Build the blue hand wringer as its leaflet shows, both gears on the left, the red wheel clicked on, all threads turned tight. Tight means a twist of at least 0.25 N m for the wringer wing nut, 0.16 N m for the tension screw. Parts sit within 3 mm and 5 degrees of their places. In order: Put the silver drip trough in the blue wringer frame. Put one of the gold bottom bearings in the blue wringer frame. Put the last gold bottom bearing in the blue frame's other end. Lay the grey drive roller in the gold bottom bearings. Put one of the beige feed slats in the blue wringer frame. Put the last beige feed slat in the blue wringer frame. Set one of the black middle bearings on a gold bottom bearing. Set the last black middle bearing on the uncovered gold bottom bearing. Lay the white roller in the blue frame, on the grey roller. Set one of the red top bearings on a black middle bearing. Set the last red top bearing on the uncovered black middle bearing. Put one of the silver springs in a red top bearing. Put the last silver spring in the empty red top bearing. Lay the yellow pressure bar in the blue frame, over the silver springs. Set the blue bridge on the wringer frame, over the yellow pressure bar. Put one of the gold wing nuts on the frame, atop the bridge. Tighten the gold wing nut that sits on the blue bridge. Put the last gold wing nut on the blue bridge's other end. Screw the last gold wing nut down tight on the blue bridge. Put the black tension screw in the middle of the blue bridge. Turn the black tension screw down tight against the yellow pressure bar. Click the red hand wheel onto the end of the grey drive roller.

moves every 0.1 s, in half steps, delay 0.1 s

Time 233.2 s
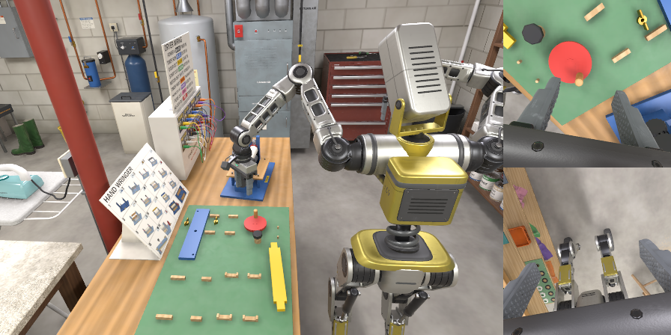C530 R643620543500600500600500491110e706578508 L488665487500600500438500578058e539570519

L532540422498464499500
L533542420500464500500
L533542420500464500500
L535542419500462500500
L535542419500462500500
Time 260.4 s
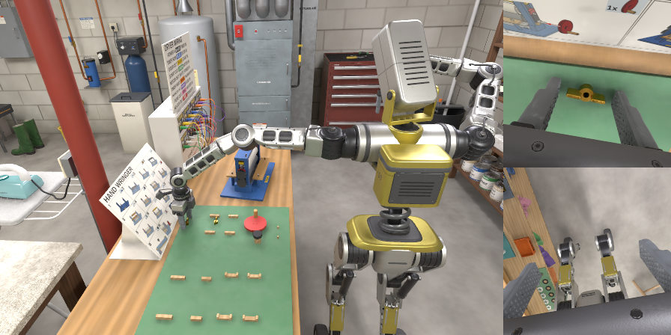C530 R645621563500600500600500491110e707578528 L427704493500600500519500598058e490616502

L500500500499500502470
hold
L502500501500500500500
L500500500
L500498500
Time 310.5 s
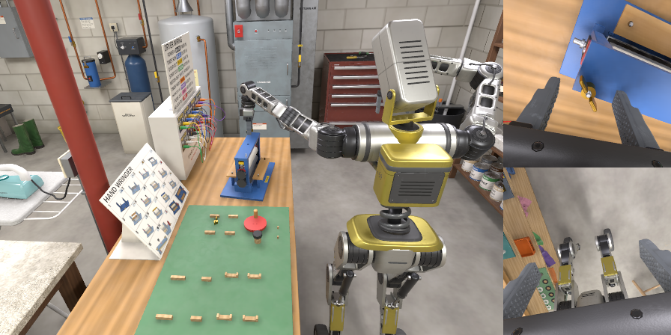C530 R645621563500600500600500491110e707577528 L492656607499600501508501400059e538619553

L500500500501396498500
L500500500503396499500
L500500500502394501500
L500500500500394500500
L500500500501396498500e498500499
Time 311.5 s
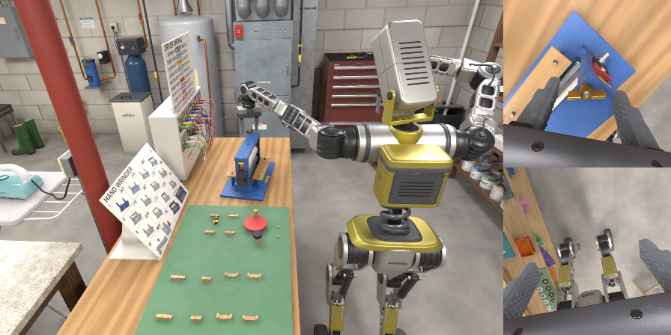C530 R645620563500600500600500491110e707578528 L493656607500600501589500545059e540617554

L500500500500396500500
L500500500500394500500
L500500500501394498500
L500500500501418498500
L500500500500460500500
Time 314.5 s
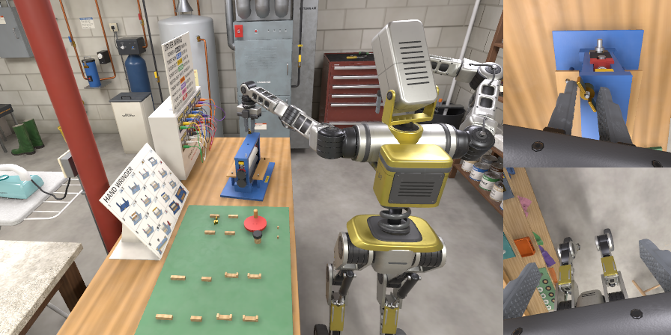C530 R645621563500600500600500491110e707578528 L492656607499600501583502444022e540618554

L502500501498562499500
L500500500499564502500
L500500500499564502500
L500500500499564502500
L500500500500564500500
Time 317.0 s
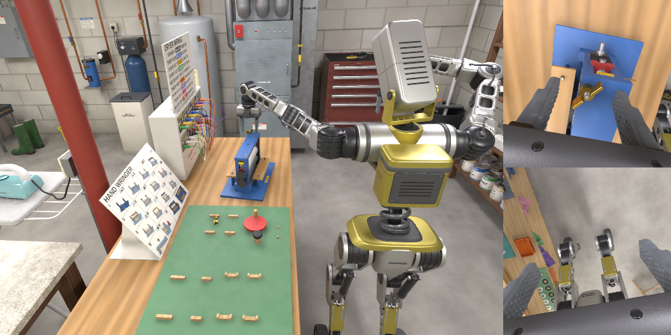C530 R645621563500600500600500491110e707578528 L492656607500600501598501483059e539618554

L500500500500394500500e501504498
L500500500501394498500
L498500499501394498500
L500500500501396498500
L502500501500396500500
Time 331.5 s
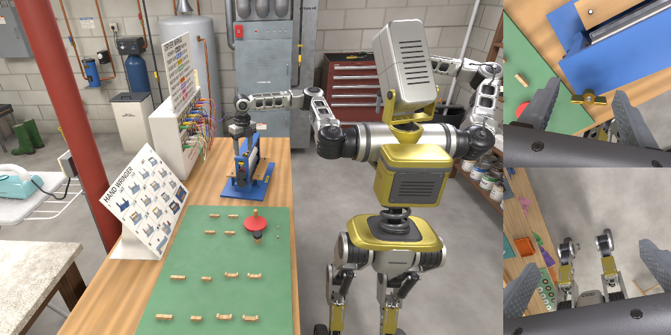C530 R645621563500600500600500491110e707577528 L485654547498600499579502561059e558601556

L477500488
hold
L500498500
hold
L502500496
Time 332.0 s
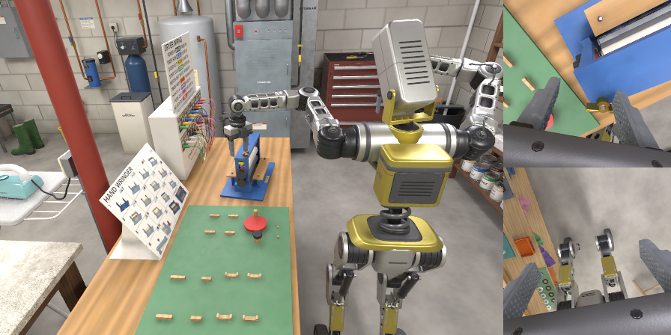C530 R645621563500600500600500491110e707577528 L481654545498600499579502562059e554601556

L513500489500490500500
L527500478502480501500
L534500470500474500500
L532500465499474497500
L515500463501474498500
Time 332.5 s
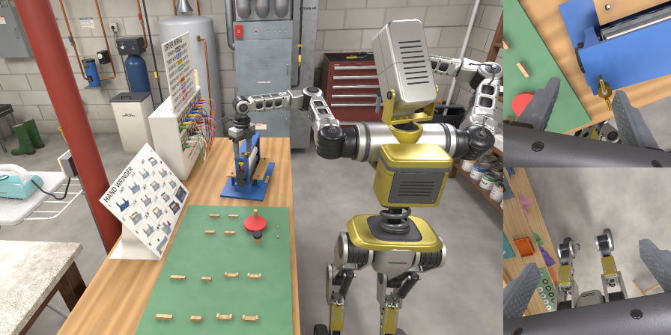C530 R645621563500600500600500491110e707577528 L487654539498600500567501574059e558601556

L499502463500474500500
L484502471498474499500
L474500477498474499500
L471500491499474502500
L474500507499474502500
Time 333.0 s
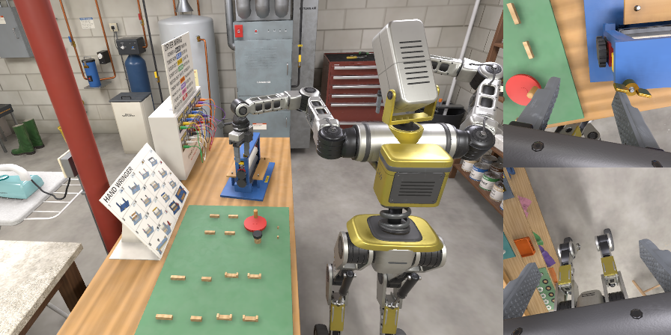C530 R645620562500600500600500491110e707577528 L484654533499600500547500588059e553601556

L479500518499474502500
L486500527500474500500
L502502530500474500500
L518502530502474501500
L531502523502476501500
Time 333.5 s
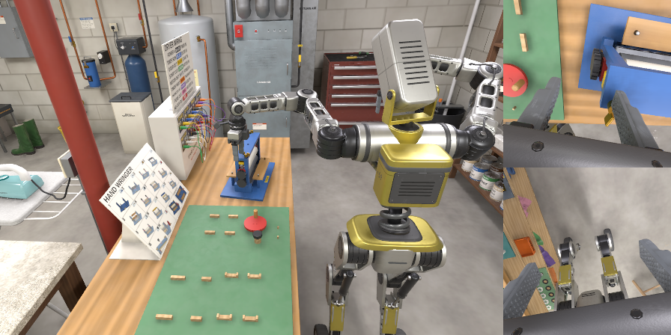C530 R645620562500600500600500491110e707577528 L482654538499600499527501596058e552602556

L540502510500474500500
L546500499500474500500
L547500493501476498500
L537500481501476498500
L522502471501474498500
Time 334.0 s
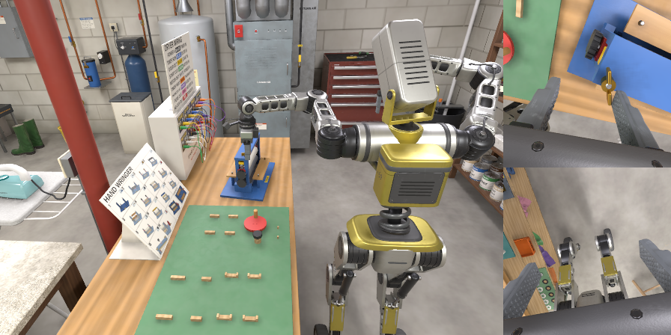C530 R645621563500600500600500491110e707577528 L492654539498600500501500600059e563604557

L506502467501474498500
L493500467498474499500
L481500476498474499500
L476500490500474500500
L472500501499474502500
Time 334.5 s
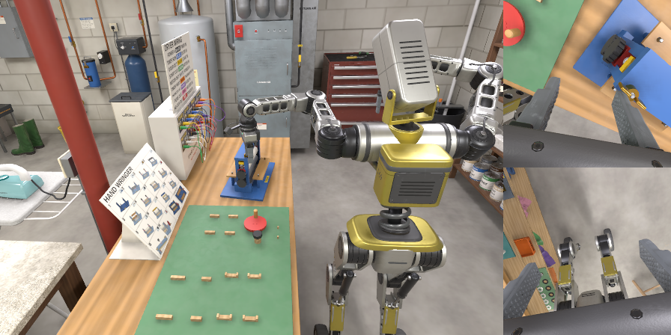C530 R645621563500600500600500491110e707577528 L491654533499600500480500598059e561604557

L472500510499474502500
L481500524500474500500
L493500535502474501500
L510500537501474503500
L528502533502476501500
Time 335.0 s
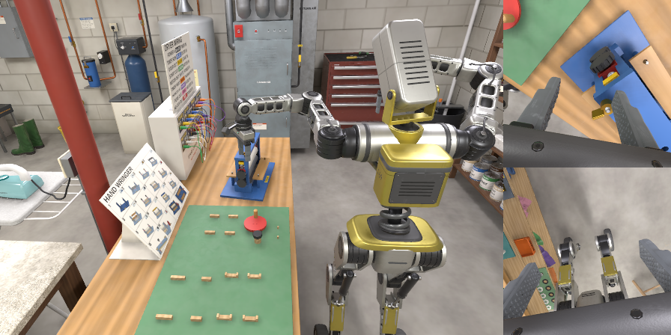C530 R645620562500600500600500491110e707577528 L487654538499600500456500590058e557605557

L538502527500476500500
L542502524501476498500
L541500508501474498500
L535500489500474500500
L524500476500476500500
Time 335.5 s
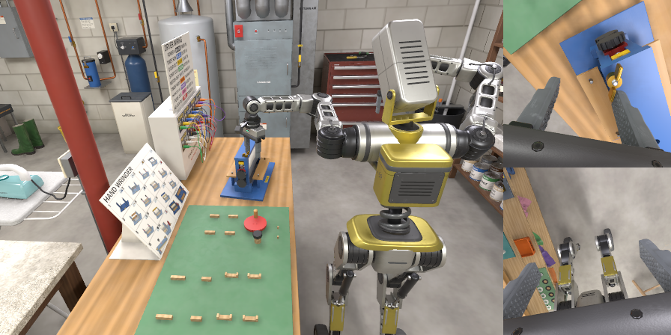C530 R645621563500600500600500491110e707577528 L496655543498600500436499577060e567607557

L514500469501474498500
L498500470500474500500
L487500477500474500500
L477500483498474499500
L471500491500474500500
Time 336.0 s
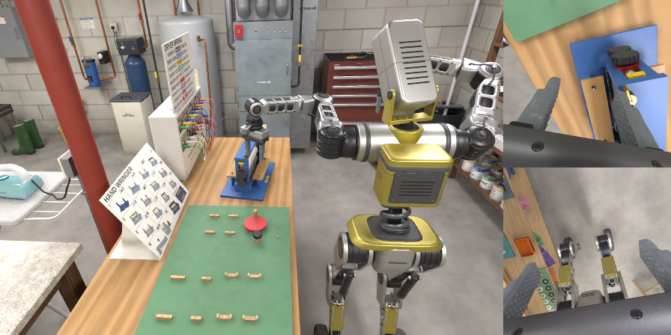C530 R645621563500600500600500491110e707577528 L497655537499600500420499560059e568607557

L469502507500474500500
L476500524500474500500
L488500536499474502500
L501502541501474503500
L511502544502474501500
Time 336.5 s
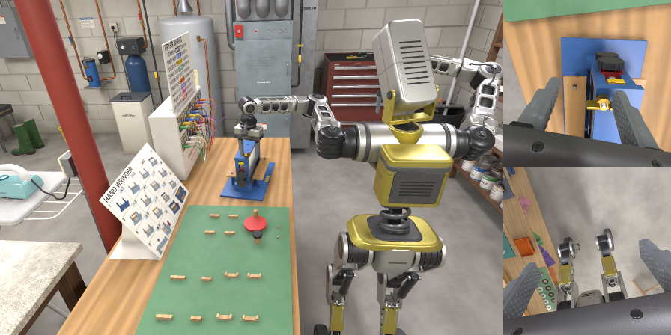C530 R645620562500600500600500491110e707577528 L492655541499600499408499538058e563608557

L519502546503476499500
L527502534502476501500
L535500516502476501500
L533500497501476498500
L529500484501476498500
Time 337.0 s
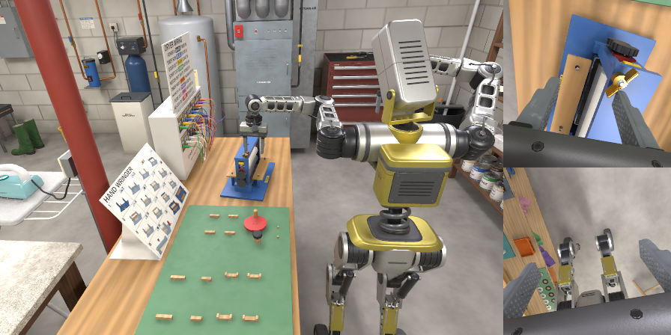C530 R645620563500600500600500491110e707577528 L498655549498600500401498516059e570610557

L515500476500474500500
L502500474500474500500
L492500473500474500500
L482500475500474500500
L471500487500474500500
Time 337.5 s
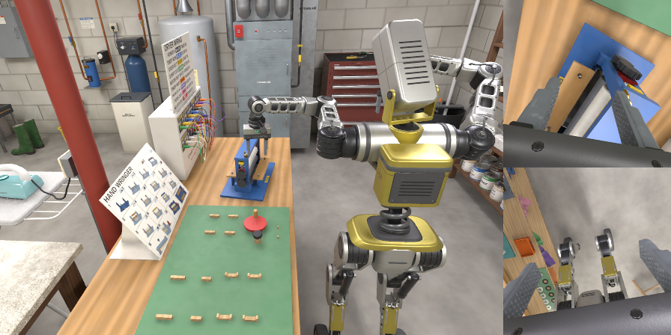C530 R645620563500600500600500491110e707577528 L500655543498600500400498492059e572610557

L464500504500474500500
L467500519500472500500
L474500529500476500500
L470504518499486502500
L462508503
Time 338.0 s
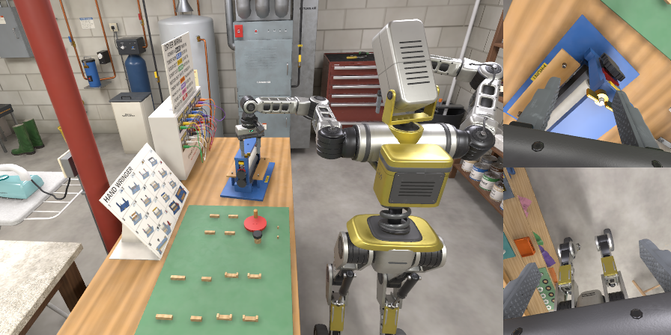C530 R645620562500600500600500491110e707577528 L492655546499600499405499469059e563611557

L475506496502500501500
L490502497
hold
hold
L500500500500500500463
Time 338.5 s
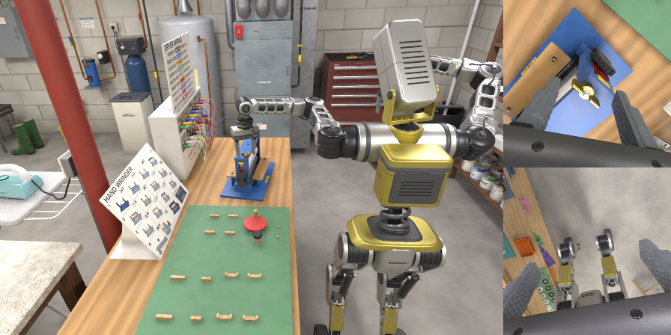C530 R645621563500600500600500491110e707577528 L488656545498600500405498468059e560611557

hold
hold
hold
L498500499500506500500
L500500500500538500500
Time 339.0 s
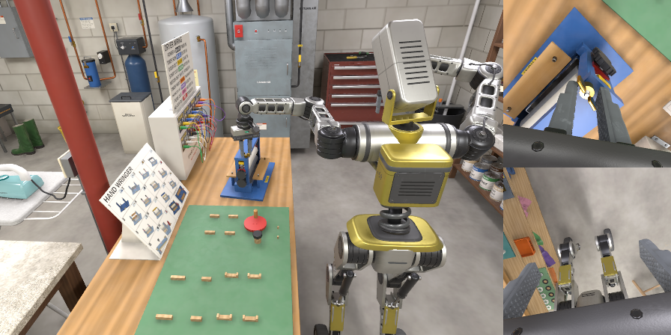C530 R645621563500600500600500491110e707577528 L488656545499600500405499469022e560611557

L500500500498574499500
L500500500498590499500
L498500499498594499500
L498500499499594502500
L500500500499592502500
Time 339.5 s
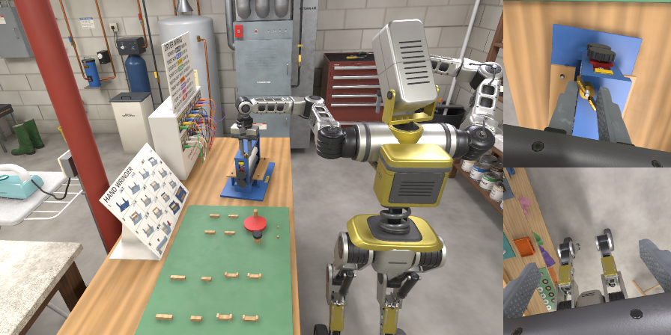C530 R645621563500600500600500491110e707577528 L488656545499600500408499538022e560609557

L500500500498582499500
L500500500498570499500
L498500499500558500500
L498500499500544500500
L498500499499526502500
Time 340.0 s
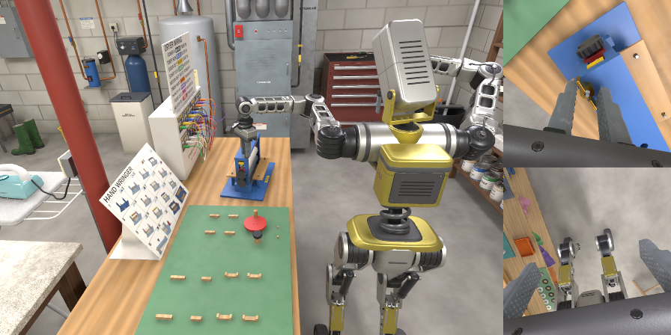C530 R645621563500600500600500491110e707577528 L488656545499600500450499587023e560608557

hold
L500500500
hold
L500500500500504500500
L500500500498518499500
L500500500498530499500
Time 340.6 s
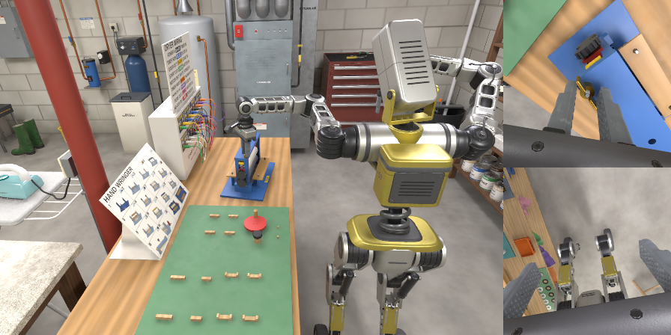C530 R645621563500600500600500491110e707577528 L488656545498600500457499590024e560608557

L500500500500524500500
hold
hold
L500500500500502500510
hold
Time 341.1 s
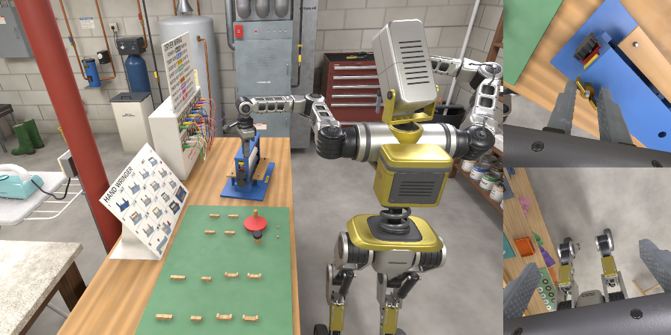C530 R645621563500600500600500491110e707577528 L488656545499600500469500595024e560607557

hold
hold
L500496500
L500482500
L499468497500496500500
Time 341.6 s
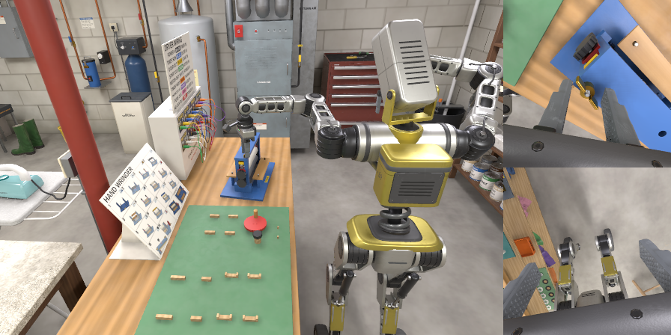C530 R645621563500600500600500491110e707577528 L488655545499600500470500595034e560607557

L500462487500486500500
L503466472500476500500
L506486458500468500500
L507508447500462500517
L505520446500460500500
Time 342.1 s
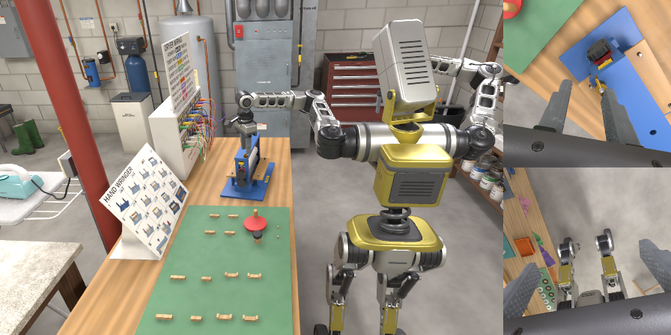C530 R645621563500600500600500491110e707577528 L489649537499600500448499586036e559604557

L506524449500462500500
L507526452498462499500
L506528454498462499500
L506528454500462500500
L505526455500462500500
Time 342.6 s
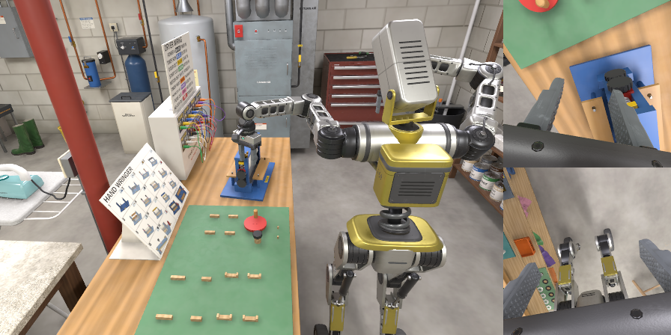C530 R645620563500600500600500491110e707577528 L491656525499600499423500564051e556607557

L505526455500460500500
L504526457500460500500
L506526458500462500500
L506526458500462500500
L504524457500462500500
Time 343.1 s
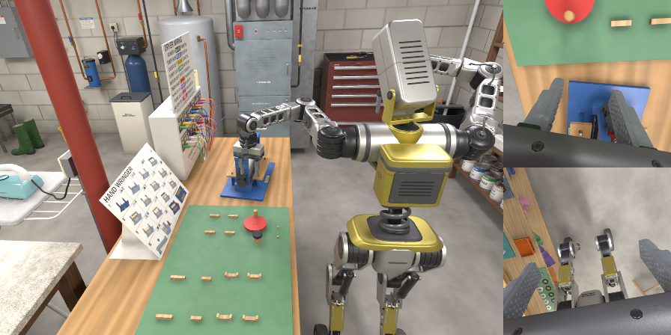C530 R645620563500600500600500491110e707577528 L492663513499600499405499532051e551611557

L504524457500462500500
L506526458500462500500
L506526458498462499500
L504524457500462500500
L506524458500462500500
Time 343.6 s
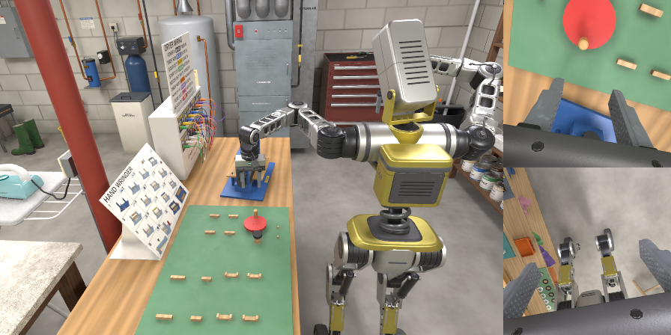C530 R645621563500600500600500491110e707577528 L494670500500600499400500493051e542615555

L506526458500460500500
L504526457500460500500
L504526457500462500500
L506526458500462500500
L507526456500462500500
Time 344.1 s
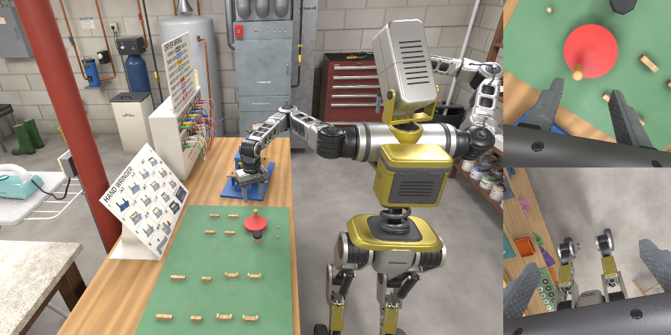C530 R645620563500600500600500491110e707577528 L495677490500600500408500461051e534617552

L505526455500462500500
L506526454500462500500
L506526454500462500500
L504528453500462500500
L505530451500462500500
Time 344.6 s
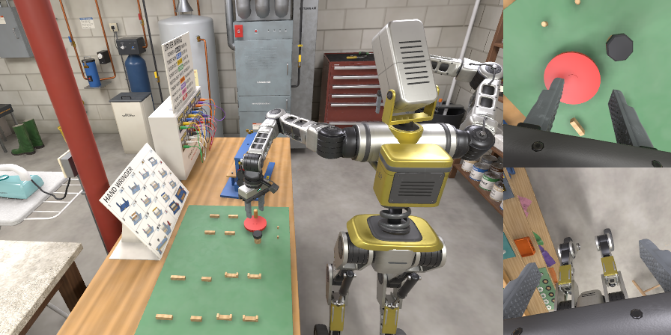C530 R645620563500600500600500491110e707577528 L497685476500600500430500428051e519619544

L505530451497462501500
L506528454497466501500
L505522464500474500500
L504514475500482500500
L501506485500490500500
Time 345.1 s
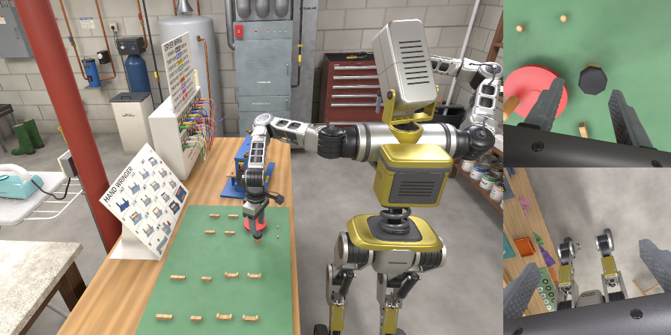C530 R645620562500600500600500491110e707577528 L498691465500600500453500412051e509620535

hold
hold
hold
L499512502
L499524502e500508500
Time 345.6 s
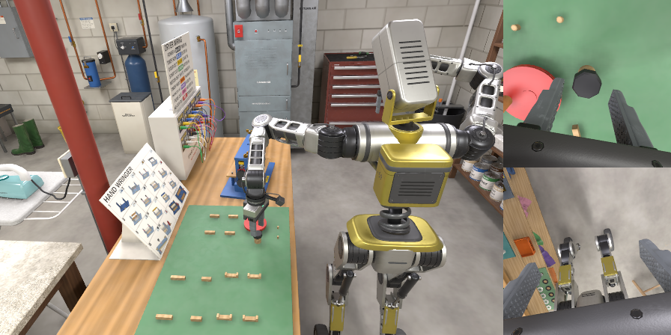C530 R645620563500600500600500491110e707577528 L498693465500600500454500411051e508620534

L500530500e497510496
L500528500e497510494
L500524500e496504495
L500518500
hold
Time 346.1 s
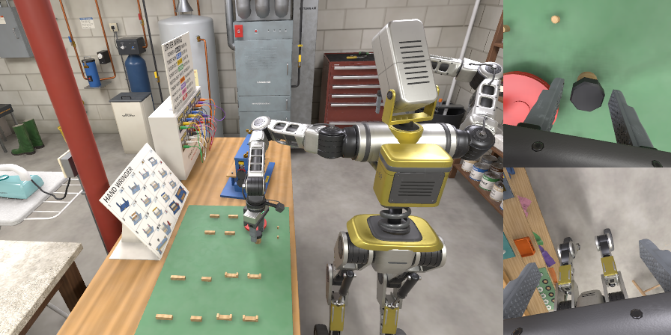C530 R645621563500600500600500491110e707577528 L498699465500600500454500411051e508622533

L500502500
hold
hold
L500500500500500500471
hold
hold
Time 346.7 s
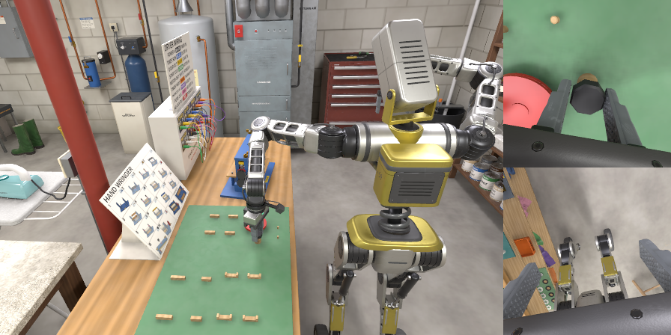C530 R645620563500600500600500491110e707577528 L498700465500600500454500411032e507622533

hold
L500490500
L500474500
L499454506500504500500
L499434515500510500500
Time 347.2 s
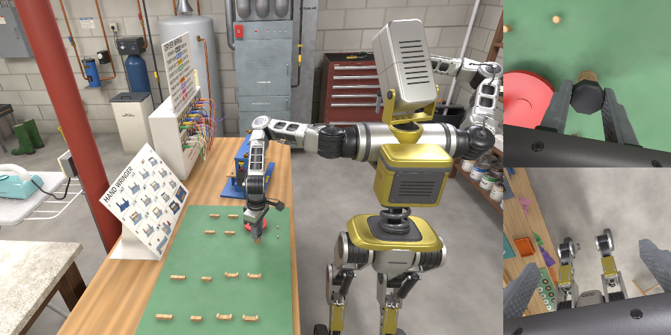C530 R645620563500600500600500491110e707577528 L498696465500600500454500411032e508621534

L498426538500516500500
L496428563500522500500
L495434583500526500500e583488561
L495440592501528498500e591490559
L494446598501528498500
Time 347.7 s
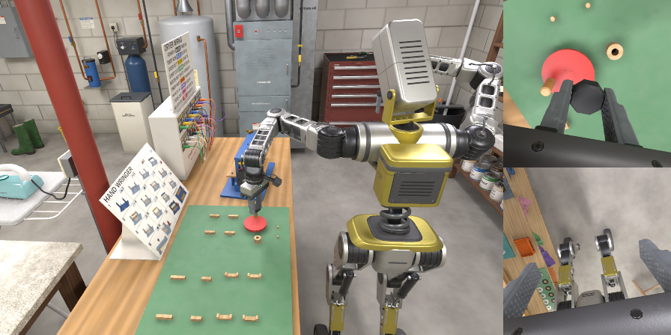C530 R645621563500600500600500491110e707577528 L497677480500600499438499421032e522618546

L494448598502530501500
L494448598502532501500
L492448597501532498500
L492450597501532498500
L492450597500532500500
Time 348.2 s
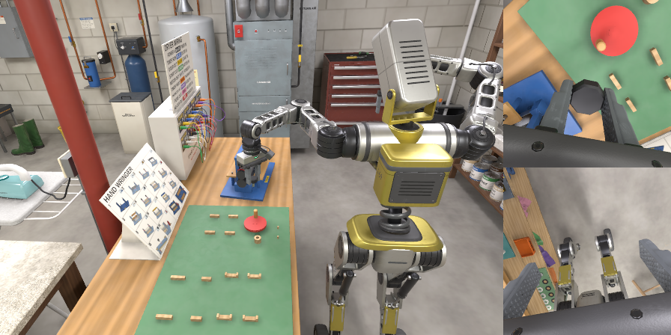C530 R645621563500600500600500491110e707577528 L495663507500600499418500442032e546613556

L494450598502532501500
L494452598502532501500
L493456600500532500500
L492460602500530500500e529470497
L494464603501530498500e523456494
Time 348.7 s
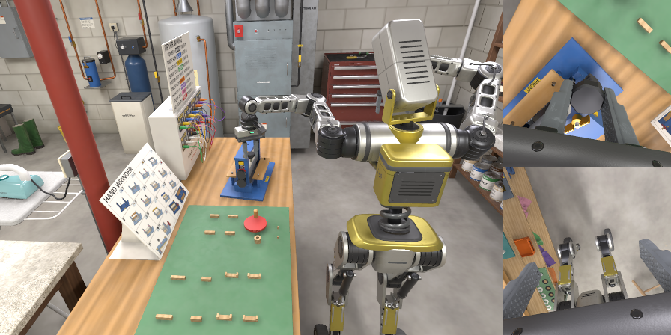C530 R645621563500600500600500491110e707577528 L493649536500600499404500471032e562605557

L493468605503530499500e514462494
L492476606502530501500
L493488609502530501500
L494502607502528501500
L493520600502524501500
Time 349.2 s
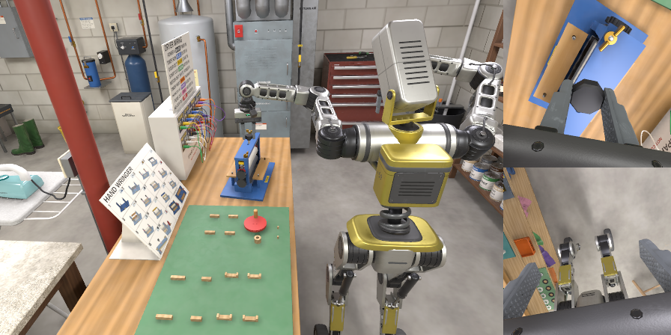C530 R645620563500600500600500491110e707577528 L492644562500600499400500497032e563600556

L493532578502520501500
L496540543501514498500
L498532517501508498500
L498518504
hold
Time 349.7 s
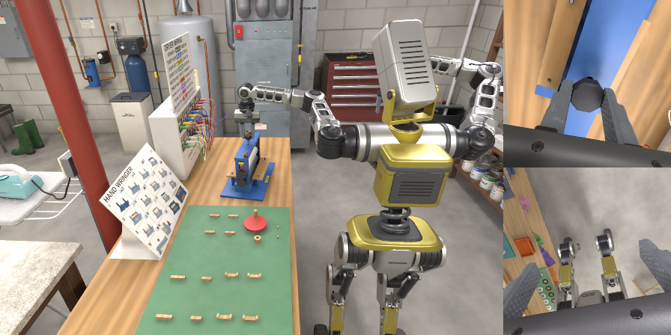C530 R645620563500600500600500491110e707577528 L491651576501600499401501511032e560604557

hold
hold
L498502499
L496506498502500501500
L496510500
L498510499
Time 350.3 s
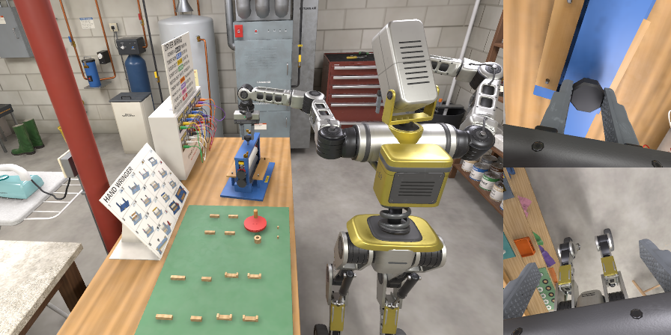C530 R645620563500600500600500491110e707577528 L490652576500600500401500510032e560605557

L500510500
L500512500
L500512500
L500508500
hold
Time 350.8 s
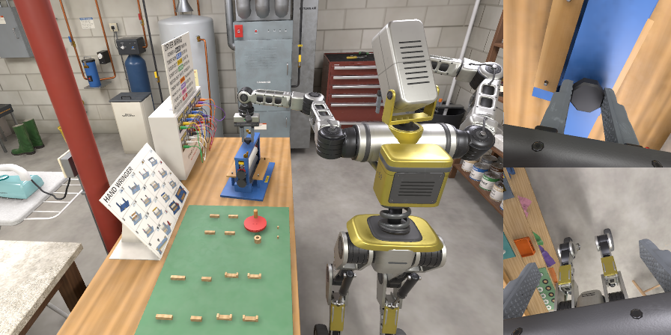C530 R645621563500600500600500491110e707577528 L490655576500600501401500511032e560606557

hold
L498502499499544502500
L498502499499590502500
L498502499499608502500
L498500499499608502500
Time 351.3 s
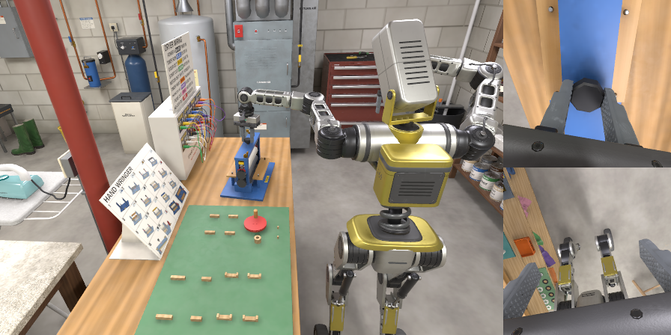C530 R645621563500600500600500491110e707577528 L490655576500600500414500551032e560606557

L500500500497608501500
L500500500499610502500
L499500497499610502500
L499500497497608501500
L499500497497608501500
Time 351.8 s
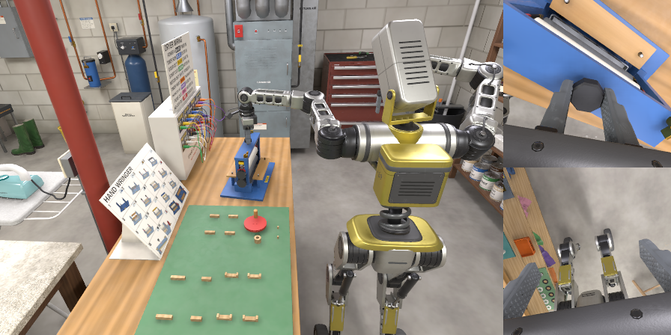C530 R645621563500600500600500491110e707577528 L490655576500600500497500600032e560605557

L499500497497610501500
L499500497497610501500
L499500497497608501500
L499500497497608501500
L499500497497608501500
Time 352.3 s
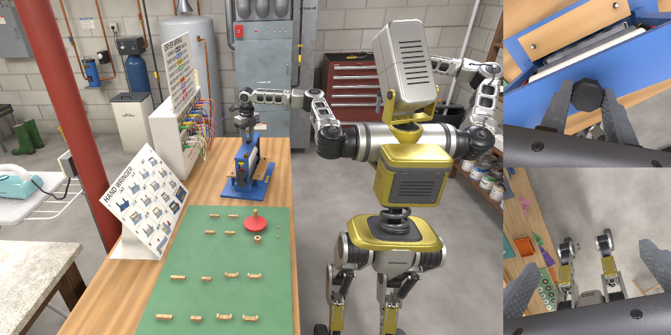C530 R645621563500600500600500491110e707577528 L490655576500600500588500547032e560602557

L499500497497610501500
L499500497497610501500
L499500497497608501500
L499500497497608501500
L499500497498610504500
